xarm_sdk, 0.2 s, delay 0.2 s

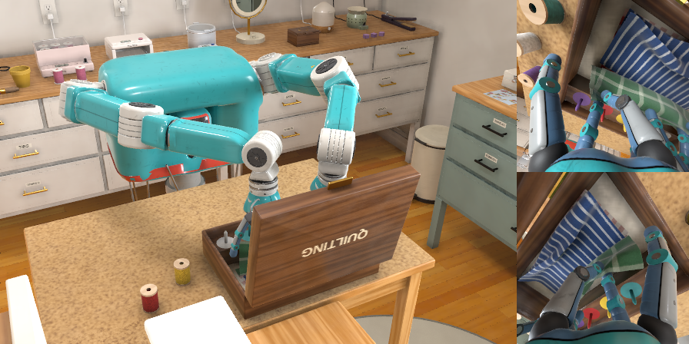R 581 22 86, 11 -1 -99, -99 -9 -10, 0, tips 0 -7 126, 75 0 122, 0 6 127, -75 0 122. L 564 179 97, -21 7 -97, 94 -25 -22, 0, tips 0 6 125, 76 0 122, 0 -6 128, -75 0 122. Base. Camera 1425 -346 794, -80 33 -50, 39 92 0
right.set_servo_cartesian([580.7, 22.4, 86.1, -174.0, -1.2, -84.9])
right.set_gripper_position(0)
right.move_thumb(0.0, -7.2, 125.6)
right.move_index(75.3, 0.0, 121.9)
right.move_middle(0.0, 5.5, 127.4)
right.move_ring(-75.1, 0.0, 121.6)
left.set_servo_cartesian([563.7, 178.7, 97.1, -167.2, -1.0, 75.0])
left.set_gripper_position(0)
left.move_thumb(0.0, 5.8, 125.2)
left.move_index(75.6, 0.0, 122.1)
left.move_middle(0.0, -6.1, 127.8)
left.move_ring(-75.5, 0.0, 121.6)
base.move(0.0, 0.0, 0.0)

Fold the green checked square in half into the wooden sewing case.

right.set_servo_cartesian([596.9, 24.3, 65.7, -172.0, -2.1, -83.1])
right.move_thumb(0.0, 11.6, 114.6)
right.move_index(75.3, 0.0, 121.3)
right.move_middle(0.0, -22.5, 111.4)
left.set_servo_cartesian([581.2, 181.4, 76.8, -168.8, -4.0, 72.3])
left.move_thumb(0.0, -12.6, 113.8)
left.move_index(75.2, 0.0, 122.3)
left.move_middle(0.0, 22.3, 111.0)
left.move_ring(-75.6, 0.0, 121.5)
